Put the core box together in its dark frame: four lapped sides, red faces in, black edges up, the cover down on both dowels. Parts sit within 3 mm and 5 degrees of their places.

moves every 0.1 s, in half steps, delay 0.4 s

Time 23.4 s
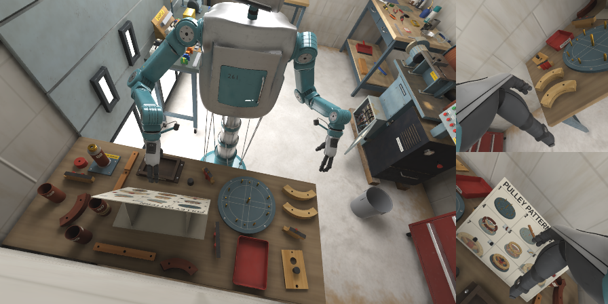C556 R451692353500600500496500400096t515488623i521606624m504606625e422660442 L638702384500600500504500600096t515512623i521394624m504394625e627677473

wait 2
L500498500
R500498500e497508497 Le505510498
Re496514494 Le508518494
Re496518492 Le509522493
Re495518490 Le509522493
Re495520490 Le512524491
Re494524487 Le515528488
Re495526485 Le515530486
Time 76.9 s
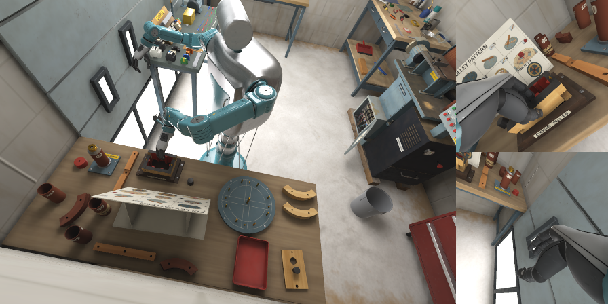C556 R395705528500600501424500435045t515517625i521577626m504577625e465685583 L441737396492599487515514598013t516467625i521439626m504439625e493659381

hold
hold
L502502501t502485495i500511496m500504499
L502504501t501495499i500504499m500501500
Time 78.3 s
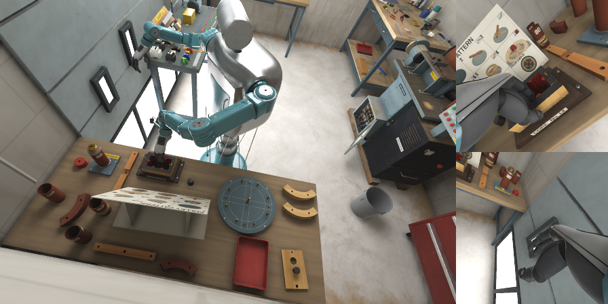C556 R395705528500600501424500435045t515517625i521577626m504577625e465685583 L440738396498600498516503599020t515471625i521435626m504435626e495660378

L500430500
L500450500e506466494
L500474500
hold
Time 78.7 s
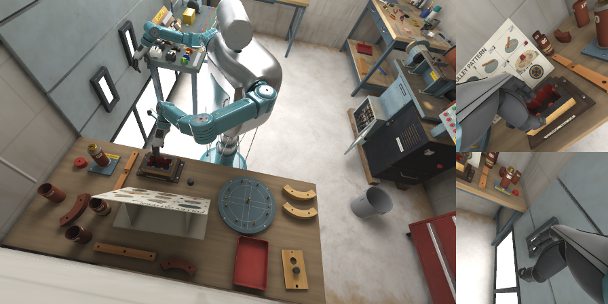C556 R395705528500600501424500435045t515517625i521577626m504577625e465685583 L440723395498600498515503599045t515483625i521423626m504423626e496650375

hold
hold
hold
B500501501
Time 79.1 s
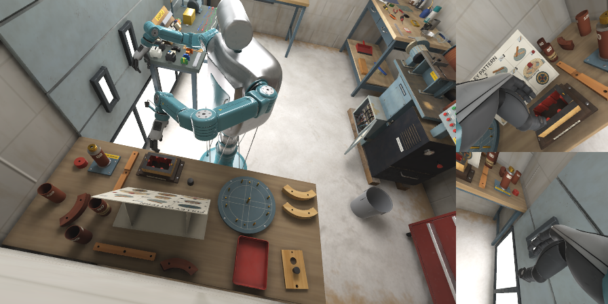C556 R395705528500600501424500435045t515517625i521577626m504577625e465685583 L440711396498600498516503599046t515483625i521423625m504423625e497643374

B499506508
B496515520
B493525535
B491534547
B488542557
B486547565
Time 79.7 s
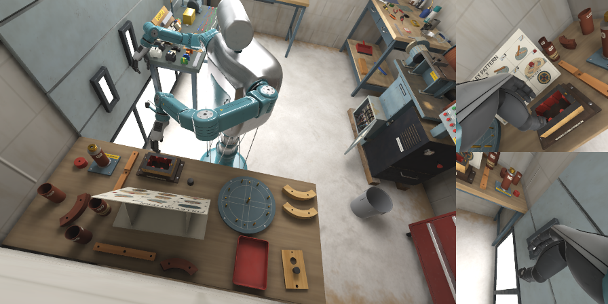C556 R395705524500600500425500433045t515517625i521577626m504577625e465685581 L443711393498600497514503599046t515483625i521423625m504423625e498643373

B485550570
B485550570
B486549568
B487545563
